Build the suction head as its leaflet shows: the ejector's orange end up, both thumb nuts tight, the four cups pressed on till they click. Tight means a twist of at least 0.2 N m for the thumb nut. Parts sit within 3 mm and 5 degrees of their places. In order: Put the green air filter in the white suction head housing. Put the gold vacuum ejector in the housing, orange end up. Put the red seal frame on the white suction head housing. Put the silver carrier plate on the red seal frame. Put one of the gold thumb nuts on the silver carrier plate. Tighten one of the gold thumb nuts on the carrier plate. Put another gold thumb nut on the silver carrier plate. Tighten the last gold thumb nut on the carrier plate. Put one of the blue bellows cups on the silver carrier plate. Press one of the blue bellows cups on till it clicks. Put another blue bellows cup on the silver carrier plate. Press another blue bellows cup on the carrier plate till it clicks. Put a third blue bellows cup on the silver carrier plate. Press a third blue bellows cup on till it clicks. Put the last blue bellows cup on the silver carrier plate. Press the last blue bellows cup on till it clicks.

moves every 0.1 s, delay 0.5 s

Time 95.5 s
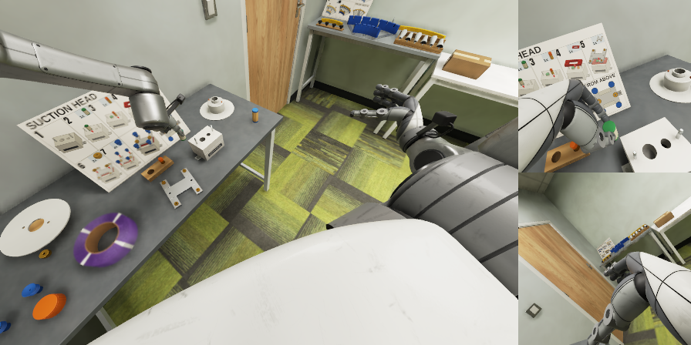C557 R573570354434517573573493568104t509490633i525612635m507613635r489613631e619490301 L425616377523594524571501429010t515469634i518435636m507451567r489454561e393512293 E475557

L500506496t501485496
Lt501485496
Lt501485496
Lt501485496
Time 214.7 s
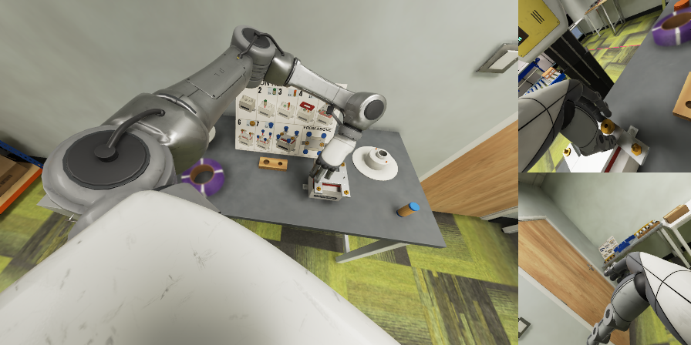C557 R642572220535517592594493466104t509490633i525612635m507613635r489613631e617492154 L551624331500600501547499588032t515474634i526426635m506425635r489457571e485549366 E538557

L499500500t500498500i499502500m500502500
Lt501495500i499505500m500505500
L498499499500501500500
L498499499500502500500t501496500i500505500m500505500
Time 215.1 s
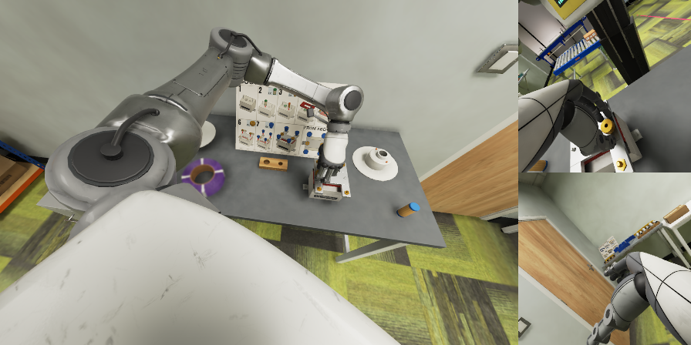C557 R642572220535517592594493466104t509490633i525612635m507613635r489613631e617492154 L551624331500600501513499599032t515474634i526426635m506425635r489457571e478550368 E538557

Lt501496500i500505500m500505500
L499500500500501500500i500505500m500505500
L499500500500504500500t500501500i500500499m500502500
L499500501500516500500t500493498i499504498m500503498r500500499
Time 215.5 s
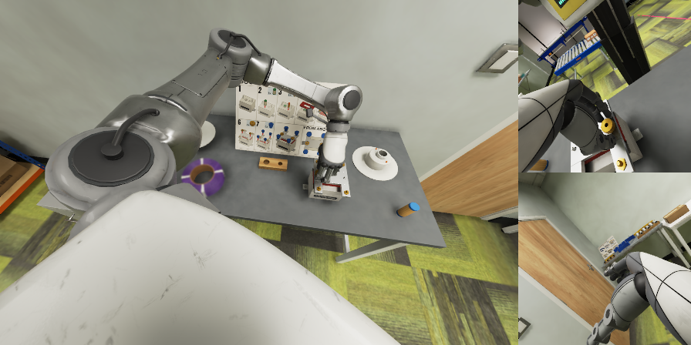C557 R642572220535517592594493466104t509490633i525612635m507613635r489613631e617492154 L551624332500600500512500599028t515472634i525428635m506427635r489457571e478550368 E538557

L499500501500529500500t501486496i499508498m500506497r500500497
L499499500501540500500t501486496i499508498
L499499500501547500500t501488497r500500497
L499499500501550500500t501487496i498508497m500507497r500500497
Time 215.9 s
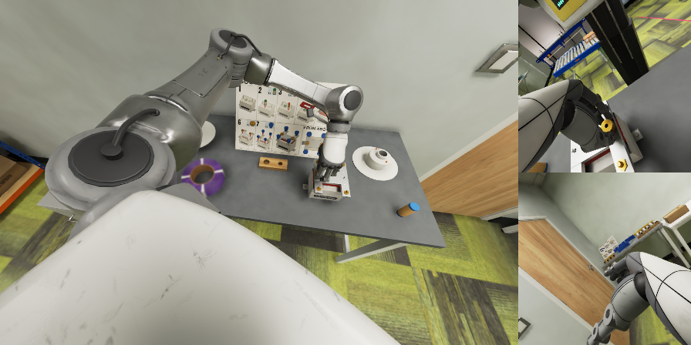C557 R642572220535517592594493466104t509490633i525612635m507613635r489613631e617492154 L551624331500600500515500599019t515468634i526432636m506433636r489457571e479551368 E538557

L499499500501551500500t501485495i498509497m500508496r500500497
L500499500501551500500t501483494i498510497m500509496r500500497
L500499500501551500500t501483494r500499497e528481486
L500499500502551500500t501484495r500499497e526470485
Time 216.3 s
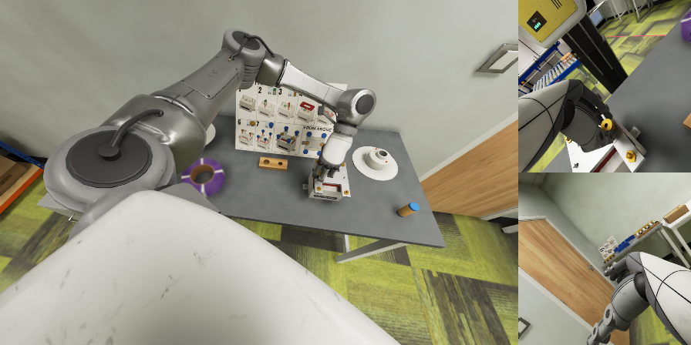C557 R642572220535517592594493466104t509490633i525612635m507613635r489613631e617492154 L551624331501600500551500586017t516466634i526433636m506433635r489456569e488550366 E538557

L499499500502551500500t501484495r500499497
L499499500501551500500t501484495
L500499500501551500500t501484495r500499498
L500499500501551500500t501484495e503476495
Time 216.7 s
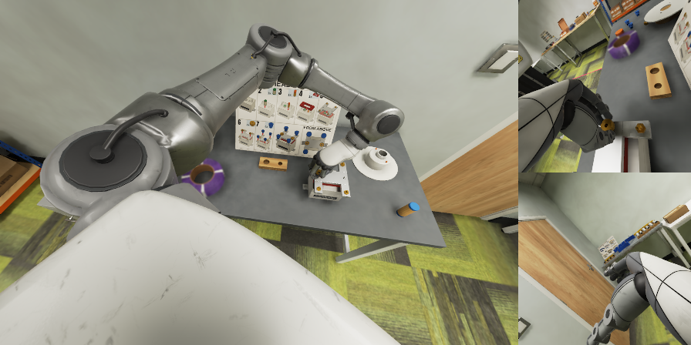C557 R642572220535517592594493466104t509490633i525612635m507613635r489613631e617492154 L551624332501600499596499528016t516465633i526433635m506433635r489456565e502546360 E538557

L500499500500551499500t500483495r500498499
L500499500500550499500t500483495
L500499500500550499500t500483495e486482505
L500499500501551499500t500483494m500508497
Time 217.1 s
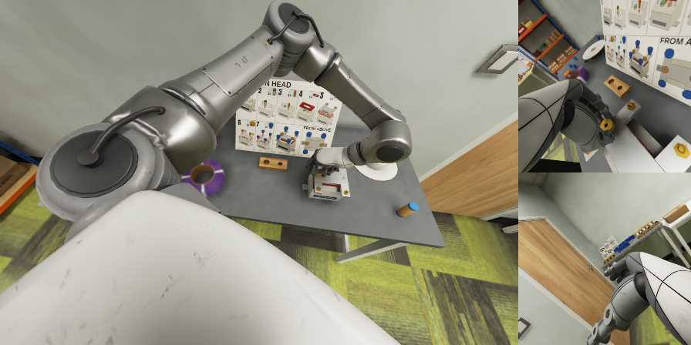C557 R642573221535517592594493466104t509490633i525612635m507613635r489613631e617493154 L551625332500600500584500445016t516466634i525433635m506433635r489455562e511533355 E538557

L500499499501551499500t501482494
L500499499500551500500t501482494i499508497
L499499499500551500500t500482494
L499499499500550499500t500482494
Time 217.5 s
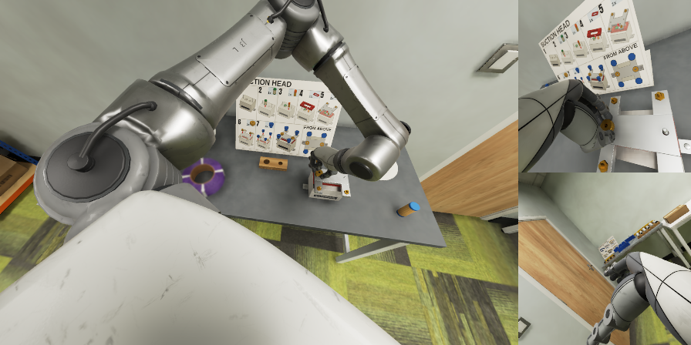C557 R642572221535517592594493466104t509490633i525612635m507613635r489613631e617492155 L551624332500600500533500405016t516466634i525434635m506433635r489453560e509525354 E538557

L499499499499550499500t500481494e463480508
L499498499499551499500t500481494m500506498
L498499499499551500500t500481494e470486504
L498499499499551500500t500481494e486485498
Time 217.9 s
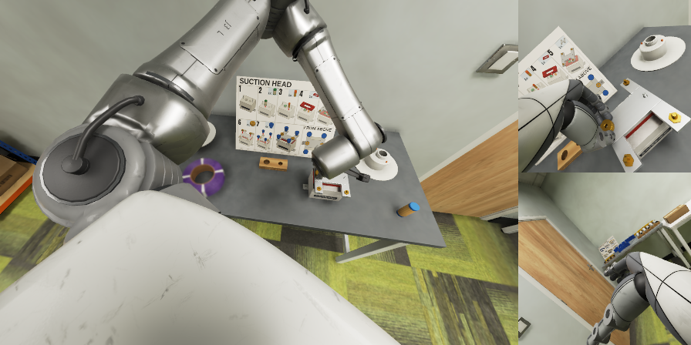C557 R642572221535517592594493466104t509490633i525612635m507613635r489613631e617493154 L552625331500600500458500409016t516467634i525435635m506434635r489453560e500517358 E538557

L499499500498547499500t500482494
L499498500498529499500t500482494
L499498499499510499500t500482494
Lt500482494
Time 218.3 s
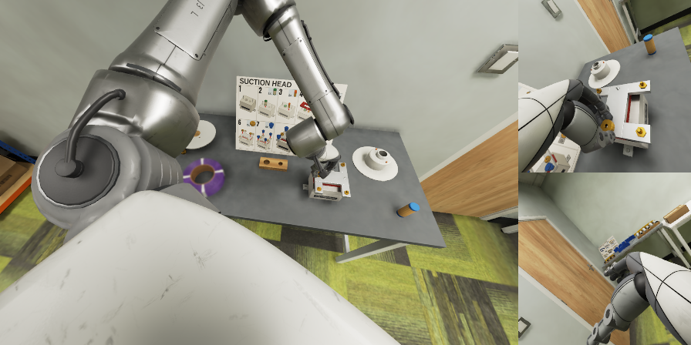C557 R642572220535517592594493466104t509490633i525612635m507613635r489613631e617493154 L552625331500600501407500463016t516467634i526435635m506434635r489453560e486509361 E538557

Lt500482494
Lt500486496i499506498m500505498
Lt500496499i499502499m500502499
L499499499500498500500t500501500i499500500m500500499
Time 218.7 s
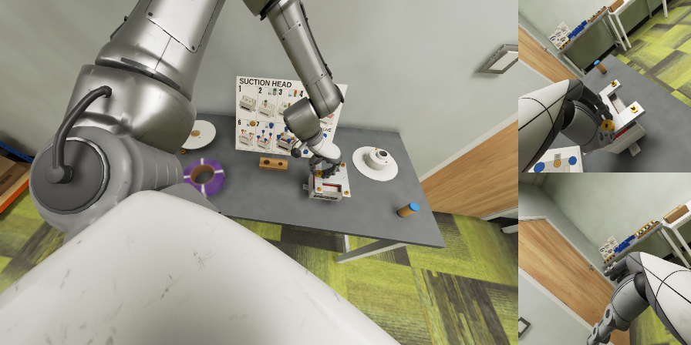C557 R642572220535517592594493466104t509490633i525612635m507613635r489613631e617493154 L551625331500600501403500525016t516466634i526434635m506434635r489453560e486501357 E538557

Li500499500m500499500
L499499500500496500500t500501500m500499500
L499499500499483500500i500499500m500499500
L499500499499469500500t500502500i500497500m500497500e478528517
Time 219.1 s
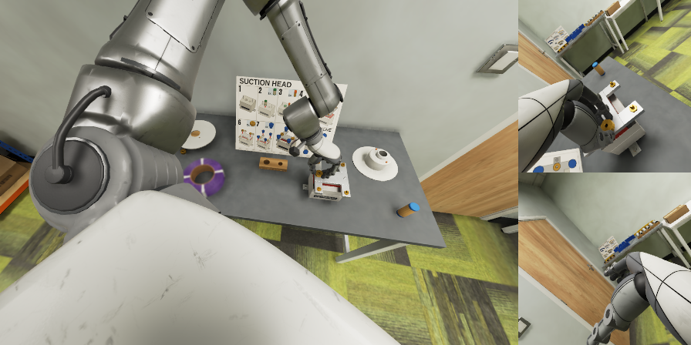C557 R642572220535517592594493466104t509490633i525612635m507613635r489613631e617493154 L551625331501600500403501526016t516466634i526434635m506434635r489453560e485502357 E538557

L498500500500458500500t499504499i500494500m500493500r500501503
L498499500500452500500t499505499i500494500r500503506e495540514
L499499500500449500500t499503500m501496500r500503507
L500499499500449500500t500500501r500502507e531528499
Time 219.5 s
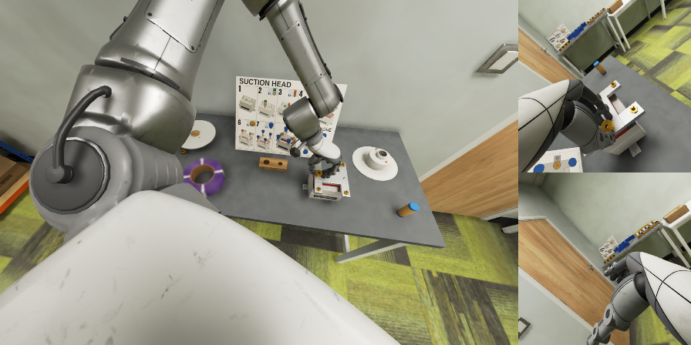C557 R642572220535517592594493466104t509490633i525612635m507613635r489613631e617493154 L551625331501600500402500519021t515470634i526433635m506433635r489453560e482504360 E538557

L500500499501448500500
L500500499501448500500r500500503
L499500499501449501500e542522488
L498500500501449501500r500500501
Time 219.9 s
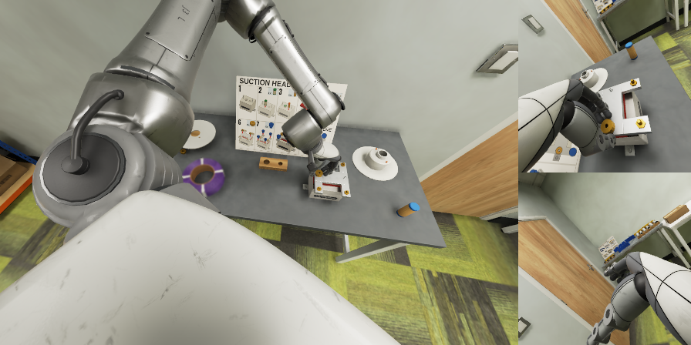C557 R642572220535517592594493466104t509490633i525612635m507613635r489613631e617492154 L551624331500600499406499466030t515473633i526428635m506427635r489455563e478516365 E538557

L499500499501448501500
L499500499500449501500e527516488
L499500499500449501500e526502486
L499500499500448501500e522497487
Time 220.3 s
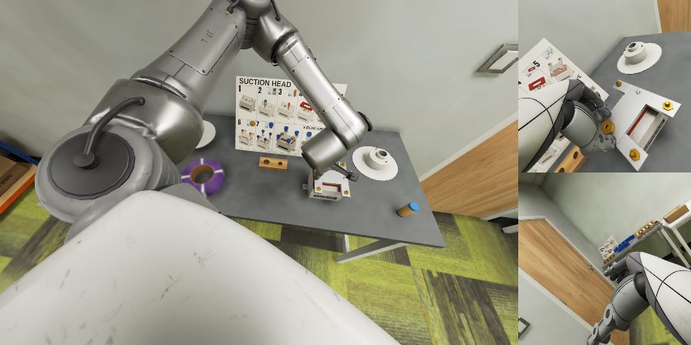C557 R642572220535517592594494466104t509490633i525612635m507613635r489613631e617492154 L551624332501600498457499410031t515473634i526426635m507426635r489457570e491527364 E538557

L499500499500448501500e516497490
L500499500500449500500
L500499501500449500500
L498500501499448500500
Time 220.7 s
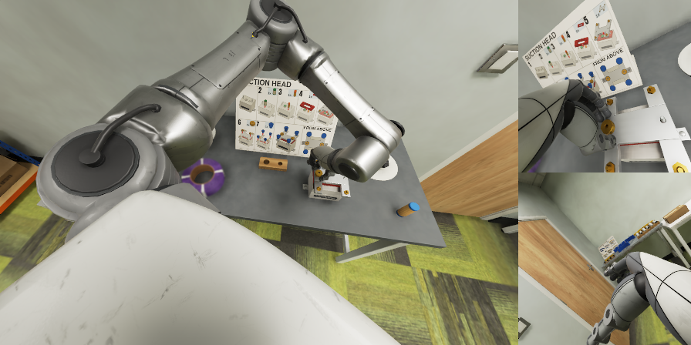C557 R642572220535517592594493466104t509490633i525612635m507613635r489613631e617492154 L551624332501600499540499408031t515473634i526426635m507426635r489457571e506535357 E538557

L498500500499448500500
L499500500499449500500
L499500500499449500500
L499500500499448500500
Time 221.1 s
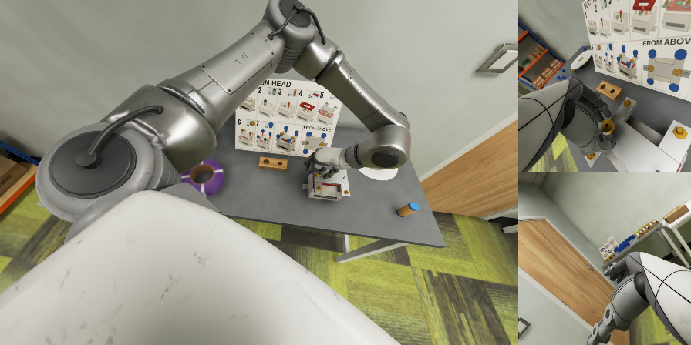C557 R642572221535517592594493466104t509490633i525612635m507613635r489613631e616492155 L551624331501600500589499454031t515473634i526426635m507426635r489457571e510535356 E538557

L499500500500448499500
L498500501500448499500
L498499500499449499500
L499500500499449499500
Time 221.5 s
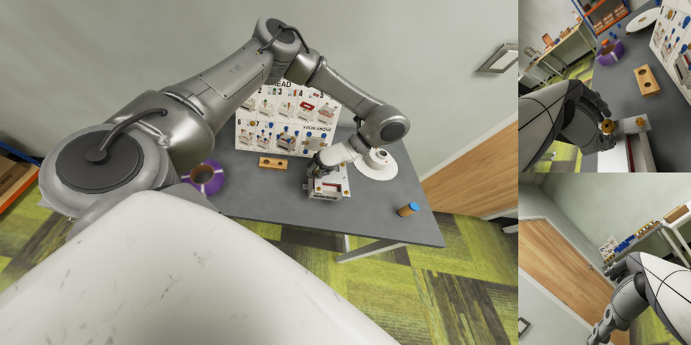C557 R642572220535517592594493466104t509490633i525612635m507613635r489613631e616492154 L551624331500600500593500537031t515473634i526426635m507426635r489457571e500546361 E538557

L499499500499448499500
L499499500499448499500
L498499500499448499500
L498499500499451499500
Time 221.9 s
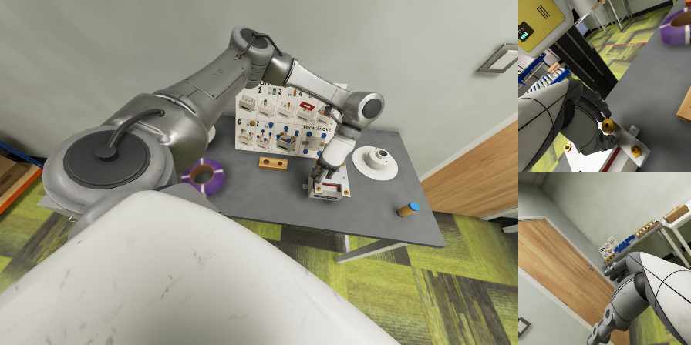C557 R642572220535517592594493466104t509490633i525612635m507613635r489613631e616492154 L551624331500600501549499587031t515473634i526426635m507426635r489457571e488549366 E538557

L499499500499469498500
hold
hold
hold
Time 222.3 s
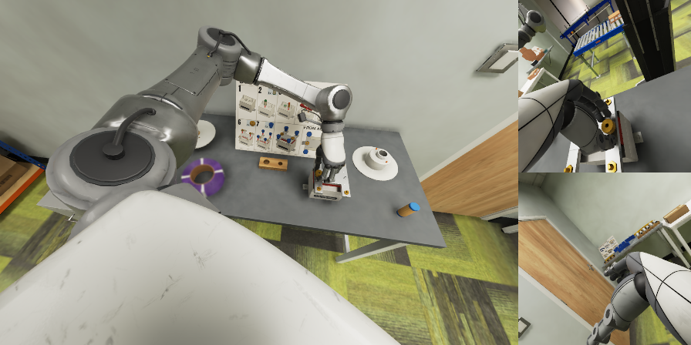C557 R642572220535517592594493466104t509490633i525612635m507613635r489613631e617492154 L551624331499600500466499594031t515473634i526426635m507426635r489457571e465548370 E538557

hold
L498499499
hold
L498500499
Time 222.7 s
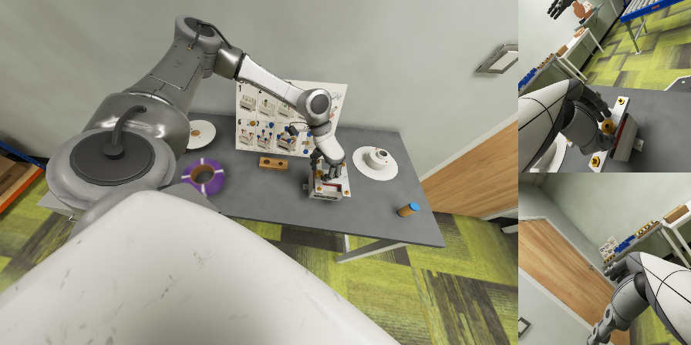C557 R642572220535517592594493466104t509490633i525612635m507613635r489613631e617492154 L552624331500600499434500575031t515473634i526426635m507426635r489457571e460545371 E538557

hold
hold
hold
Lt501496500i500502501m500503501
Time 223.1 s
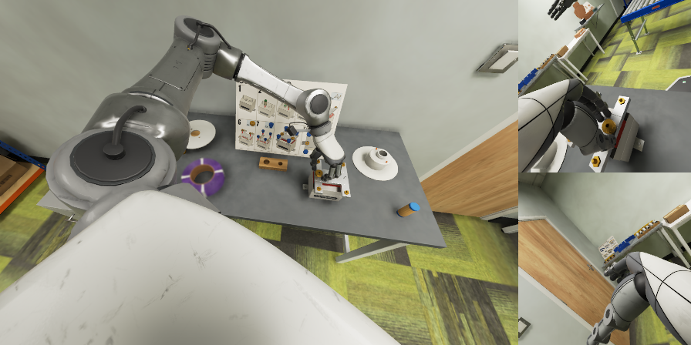C557 R642572220535517592594493466104t509490633i525612635m507613635r489613631e617492154 L551624331501600499435501576031t515473634i526426635m507426635r489457571e459546371 E538557

L499499499500501500500t501494500i500503500m500504500
L499499499500502500500i500504500m500505500
Lt501495500i500506500m500506500
L498499500500501500500t500500499m500505500
L498499500500504500500i500505500m500505500
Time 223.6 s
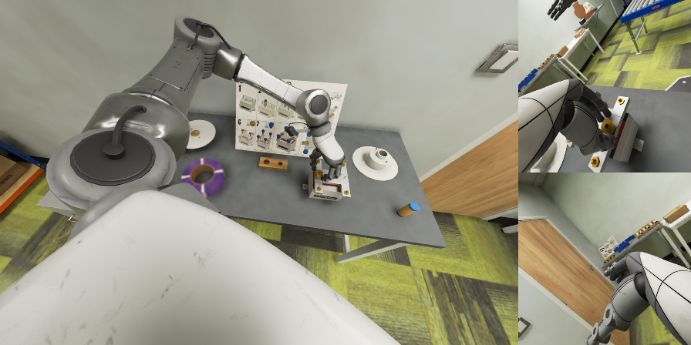C557 R642572220535517592594493466104t509490633i525612635m507613635r489613631e617492154 L551624331501600499435501576031t515473634i526426635m507426635r489457571e459546371 E538557

L499499499500516500500i500501500
L499500500500529500500t501490498i499505498m500504498r500500499
L499500500501541500500t502480495i498509497m500508496r500500497
L499500500501548500500t503474492i498512496m499511495
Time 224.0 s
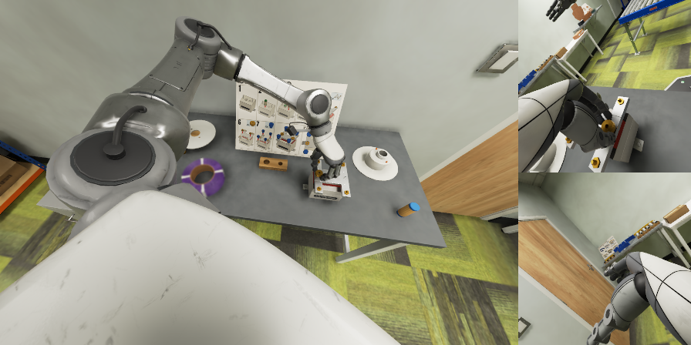C557 R642572220535517592594493466104t509490633i525612635m507613635r489613631e617492154 L551624331500600499436501577020t515469635i526432636m507433636r489457571e459546371 E538557

L499499499500551500500t502476492m499511495r500500497
L499499499500551500500t502477493r500500497
L499500499501551500500t502478492r500500497
L499500499502552500500t502477492r500500497
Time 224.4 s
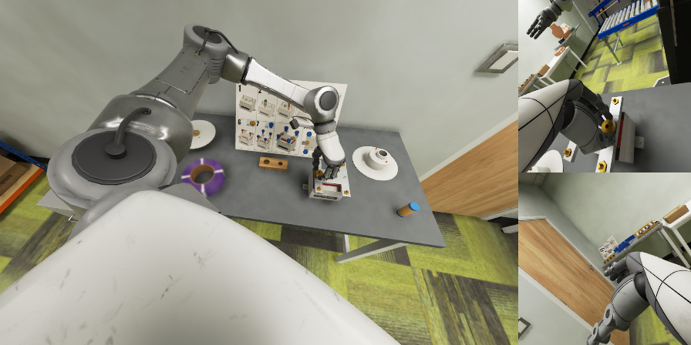C557 R642572220535517592594493466104t509490633i525612635m507613635r489613631e617492154 L551624331501600500471501596017t516467634i526433635m507434635r489456570e467550370 E538557

L499499499502552500500t501478492r500499497e546486484
L499499500502552501500t501478492r500499497
L499500500502552500500t501478492r500499497
L498499500502552500500t501478492r500499498
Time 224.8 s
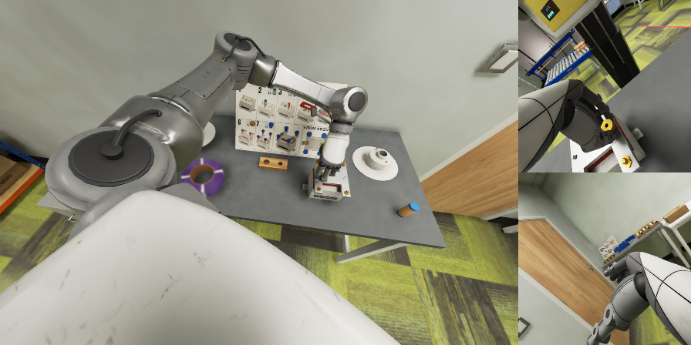C557 R642572220535517592594493466104t509490633i525612635m507613635r489613631e617492154 L551624331501600498545501589016t516466634i526434635m506435635r489456566e486551366 E538557

L498499500502552500500t501478493r500499498
L499500500501552500500t501478492r500499499e521474487
L499499500501552500500t501478492i498512496r500499499e518467487
L499499500501552500500t501478492
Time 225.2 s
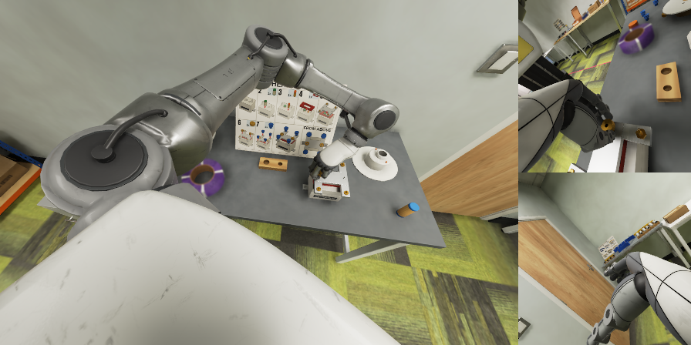C557 R642573220535517592594493466104t509490633i525612635m507613635r489613631e617493154 L551625331501600498595500532015t516466634i526434635m506435635r489455562e502546360 E538557

L499499501501552499500t500478492
L499499502501552499500t500478492
L501499503501552499500t500478493i497514495m501507497
L502499502500551499500t500478492
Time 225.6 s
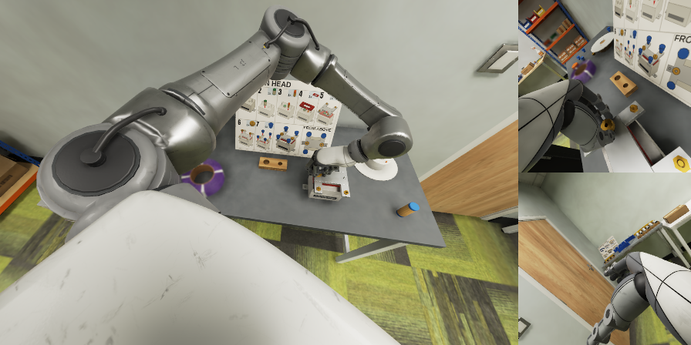C557 R642572220535517592594493466104t509490633i525612635m507613635r489613631e617493154 L551625331500600499594499466015t516466634i526434635m505435635r489454561e508539357 E538557

L501499501500551499500t500477492
L500499501500552499500t500477492i498512496
L502499500500552498500t500477492m501505498
L504498499500552498500t500477491i498514495m501502499
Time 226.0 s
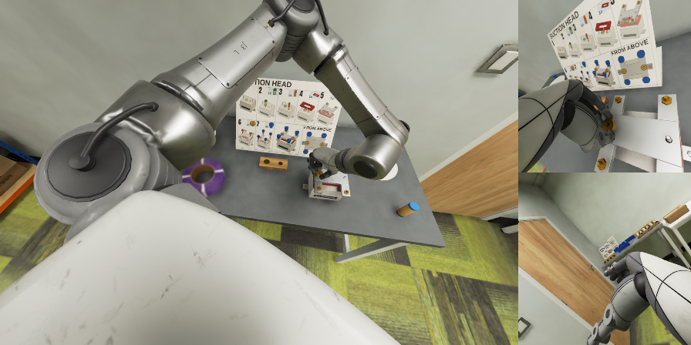C557 R642572221535517592594493466104t509490633i525612635m507613635r489613631e617493155 L551625332500600499534499406015t516466634i526433636m505437634r489454560e510526355 E538557

L504498498500552499500t500476492
L502498498500552499500t500476491e464480507
L502498497499553499500t499476491
L502498495498551499500t499476491m501499500e474486503
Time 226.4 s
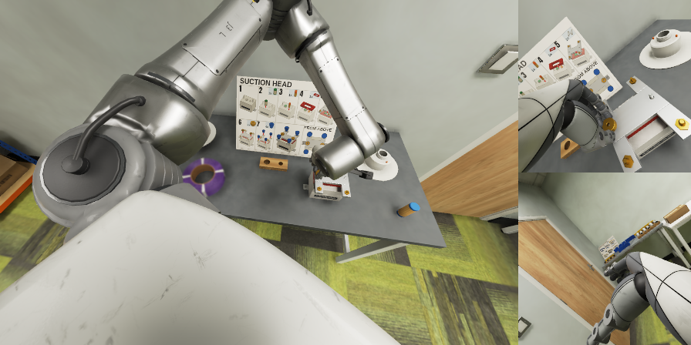C557 R642572221535517592594493466104t509490633i525612635m507613635r489613631e618493154 L551625332500600500459500409014t516467634i525432636m506440633r489454560e500517358 E538557

L502498494498543499500t499477492m501498501e483492502
L501498494498533499500t499477492i499516495e500490496
L500498495498523499500t499477492e511487491
L500498494498516500500t498478492
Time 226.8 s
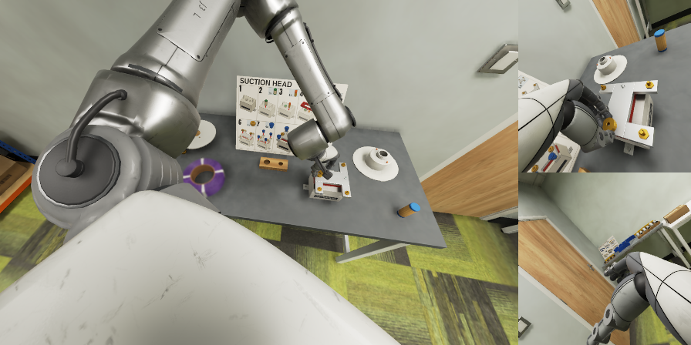C557 R642572220535517592594493466104t509490633i525612635m507613635r489613631e618492154 L551625332499600501407500463013t516466634i525432635m506442633r489454560e486508360 E538557

L500498494499509500500t498478492
Lt498478492i497517494
Lt498478492m500497501
Lt498478492
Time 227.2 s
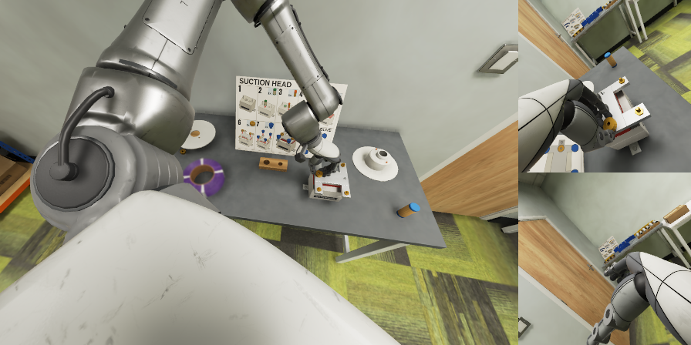C557 R642572220535517592594493466104t509490633i525612635m507613635r489613631e617493153 L551625332500600501401500513012t516465634i526432636m506441633r489454560e483504359 E538557

L499499499500500500500t498478492
Lt498478492
Lt497479492
Lt497479492
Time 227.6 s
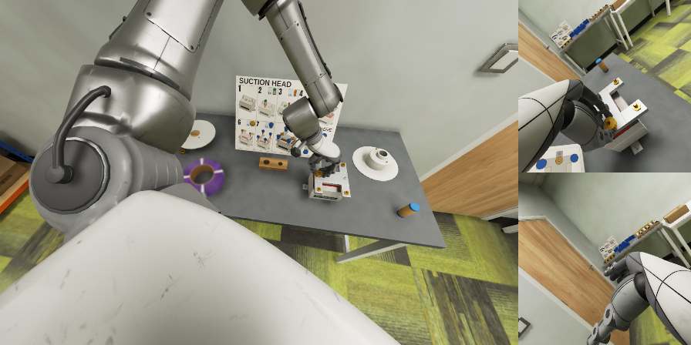C557 R642572220535517592594493466104t509490633i525612635m507613635r489613631e617492154 L551625332500600501402500521012t516465633i526432636m506442633r489454560e484502357 E538557

L499500500500500500500t497479492
Lt497479492m501497502
Lt497479492i497516495
Lt497479492i497518494
Lt496479492
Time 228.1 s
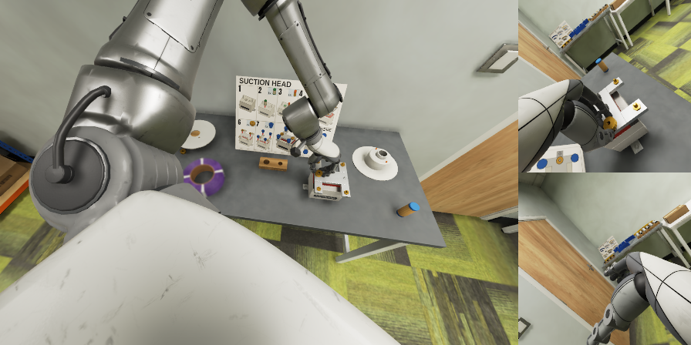C557 R642572220535517592594493466104t509490633i525612635m507613635r489613631e617492154 L551625333500600502402500521012t516464633i526431636m506441633r489454560e484502358 E538557

Lt496479492
Lt496479492
Lt496479492
Lt496479492
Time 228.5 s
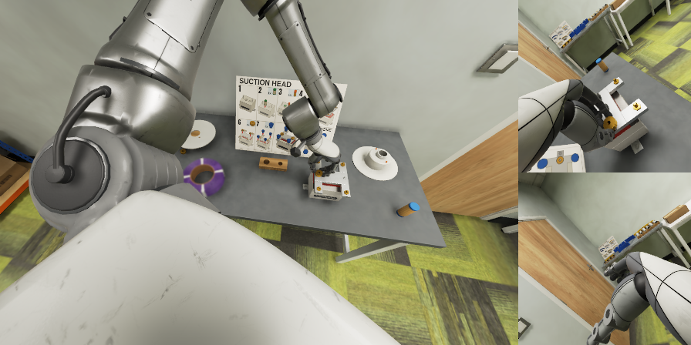C557 R642572220535517592594493466104t509490633i525612635m507613635r489613631e617492154 L551625333501600502402500521012t516464633i526431636m507440634r489454560e484502358 E538557

L499499498t497488496i498510497m500499500
L500499495498501500500t500499500i500501500m500499500
L500499493498502500500t500501500i500499500
L499498494498503500500
Lt500499499i500498500m500497501
L499499494t500500499m501496501
Lt500503500i500495500m501492501
Lt499507500i500493500m501482502r500502505
